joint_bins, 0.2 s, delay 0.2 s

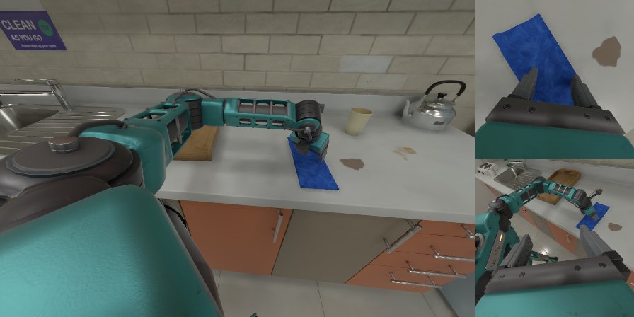R joints 81 36 -29 109 -61 85 -7, 349 -59 1229, -5 87 -49, 100 3 -4, 94. L joints 77 52 -82 99 -127 68 56, 585 265 894, 57 5 -82, 8 -100 0, 66. Torso joints 144. Camera 95 67 1231, 50 61 -61, 77 -63 0

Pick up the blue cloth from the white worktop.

128 128 128 128 128 128 128 255 126 128 127 127 126 126 129 179 128
